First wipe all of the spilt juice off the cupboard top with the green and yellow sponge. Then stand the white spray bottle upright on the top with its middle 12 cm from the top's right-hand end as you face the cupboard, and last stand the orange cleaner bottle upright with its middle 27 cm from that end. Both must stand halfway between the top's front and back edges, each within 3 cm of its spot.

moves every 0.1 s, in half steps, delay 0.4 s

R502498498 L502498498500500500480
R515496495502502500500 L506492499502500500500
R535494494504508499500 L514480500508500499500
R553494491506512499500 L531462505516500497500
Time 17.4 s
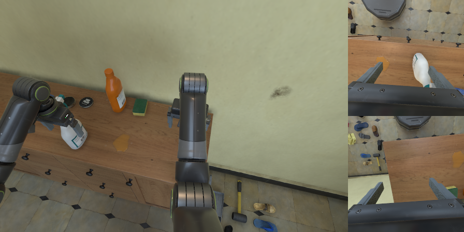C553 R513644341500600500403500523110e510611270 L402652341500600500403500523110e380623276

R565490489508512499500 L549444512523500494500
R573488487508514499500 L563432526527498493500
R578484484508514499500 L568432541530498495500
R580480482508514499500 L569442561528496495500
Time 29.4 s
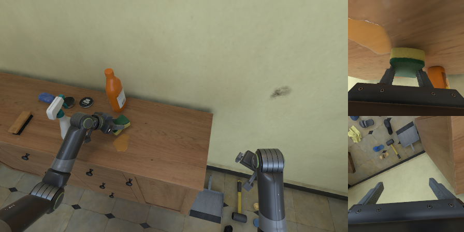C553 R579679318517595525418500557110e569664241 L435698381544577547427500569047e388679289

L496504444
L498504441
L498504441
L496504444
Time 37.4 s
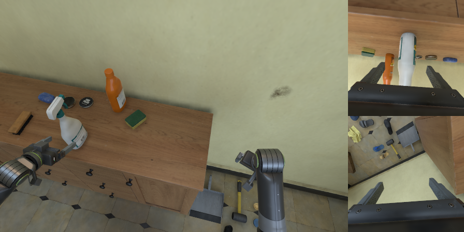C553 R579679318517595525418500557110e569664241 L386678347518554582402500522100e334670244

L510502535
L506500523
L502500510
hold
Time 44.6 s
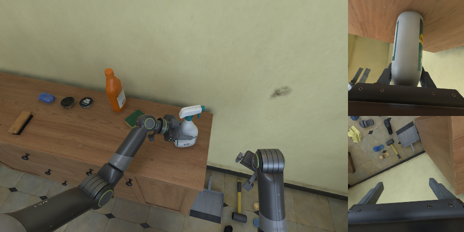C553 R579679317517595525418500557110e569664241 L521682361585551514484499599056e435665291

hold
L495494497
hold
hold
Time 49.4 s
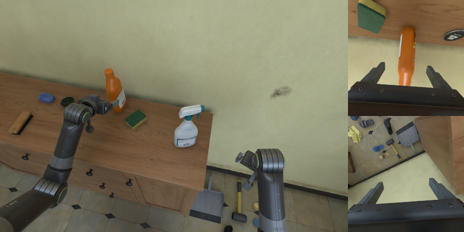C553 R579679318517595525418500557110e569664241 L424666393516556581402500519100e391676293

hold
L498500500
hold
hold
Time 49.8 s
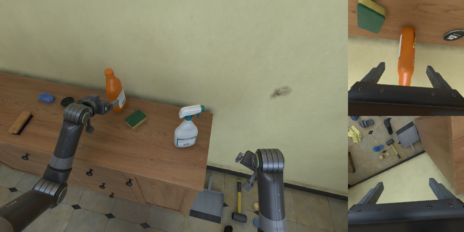C553 R579679318517595525418500557110e569664241 L424666393516556581402500519100e391676293

hold
L499502508
L502504522502502498500
L506510544506504497500
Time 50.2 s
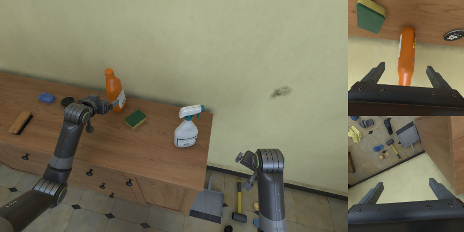C553 R579679318517595525418500557110e569664241 L424666394516556581402500519100e391676293

L509514561508506499500
L509514565506506499500
L511512565506504499500
L510508557506502499500
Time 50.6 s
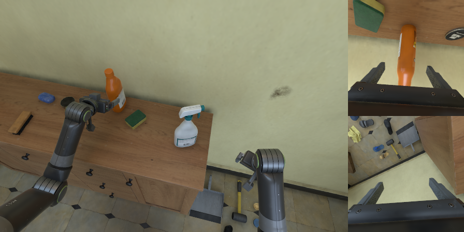C553 R579679318517595525418500557110e569664241 L424667398517555582402500520100e391675294

L510504547504502499500
L508502535
L504500524
L502498512
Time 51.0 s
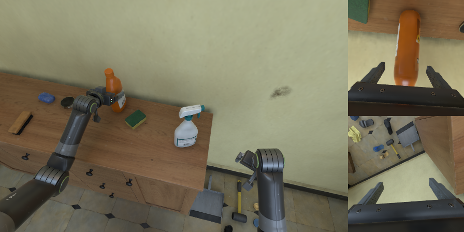C553 R579679318517595525418500557110e569664241 L427671412520551583403500524100e393670301

L498498502
hold
hold
hold
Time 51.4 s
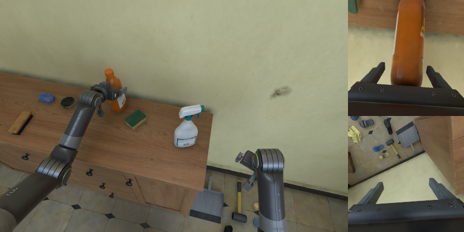C553 R579679318517595525418500557110e569664241 L429671420521550584403500524100e395665306

L498498498500500500460
L498498498500500500460
L498498498500500500460
hold
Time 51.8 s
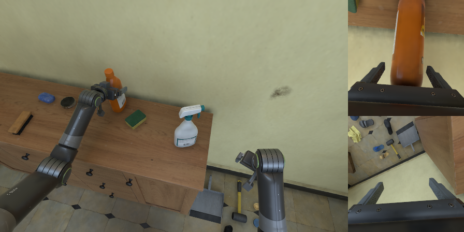C553 R579679318517595525418500557110e569664241 L429671420521550584403500524100e396664307

hold
hold
hold
L499498496500500498460
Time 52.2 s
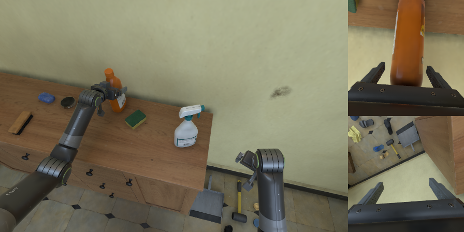C553 R579679318517595525418500557110e569664241 L429671420521550584403500524100e396664307

L499498496500500498460
L498498498500500500460
L498498498500500500490
L498498498502500500490
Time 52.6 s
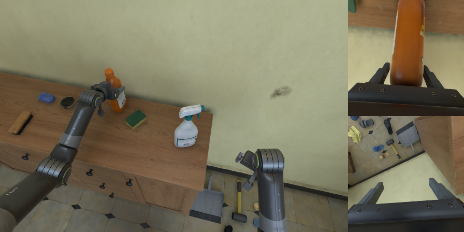C553 R579679318517595525418500557110e569664241 L429671420521550584403500524070e396664307

L498496498502500500490
L499486496
L501472494
L503446491
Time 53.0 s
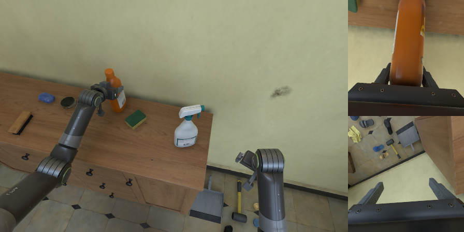C553 R579679318517595525418500557110e569664241 L429671420521550584403501524062e395664307

L502432487
L502440487
L501460492
L499478496
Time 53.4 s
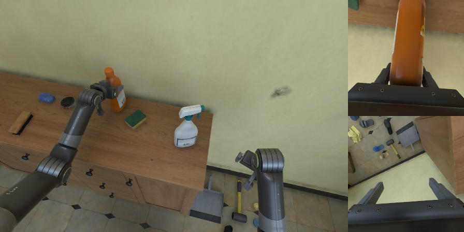C553 R579679318517595525418500557110e569664241 L429668420521550584403500524062e395664307

hold
hold
hold
hold
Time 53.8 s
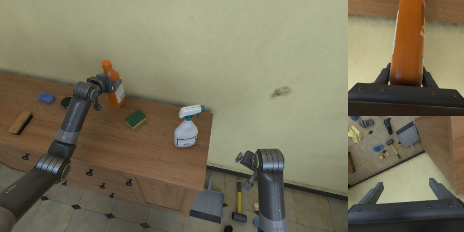C553 R579679318517595525418500557110e569664241 L430657418521550584403500524062e395662309

hold
hold
L497494496
hold
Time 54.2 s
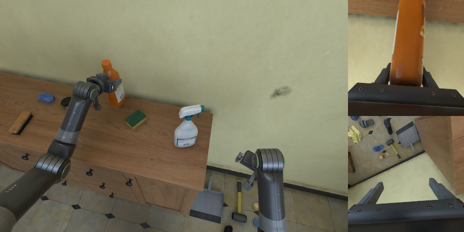C553 R579679318517595525418500557110e569664241 L430657418521550584403500524062e395661309

hold
hold
L508496488500504502500
L523496478500508502500
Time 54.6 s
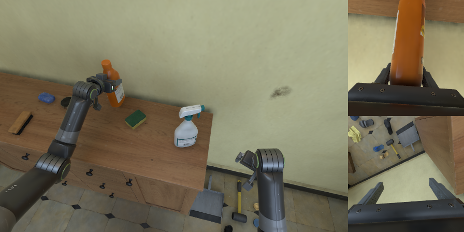C553 R579679318517595525418500557110e569664241 L429657418521550584403500524062e395661309

L544494460500514500500
L561492445502520500500
L574492434502526500500
L581494427500528498500
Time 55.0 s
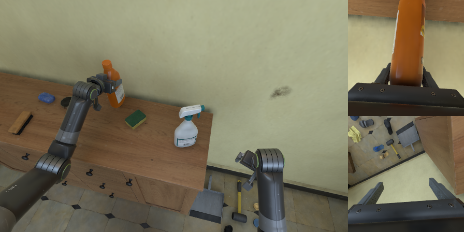C553 R579679318517595525418500557110e569664241 L431657417522550583404499526062e395662309

L583494427500528498500
L583494427500530500500
L582492425500530500500
L582494425500528500500
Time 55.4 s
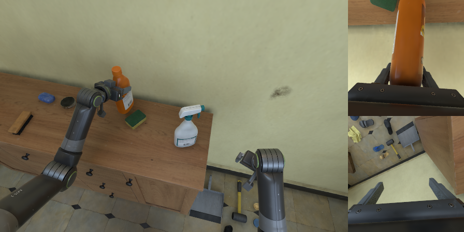C553 R579679318517595525418500557110e569664241 L445656405536550579409499542062e400667304

L582496425502530498500
L579496427502530498500
L566512436500524500500
L554528448500518500500
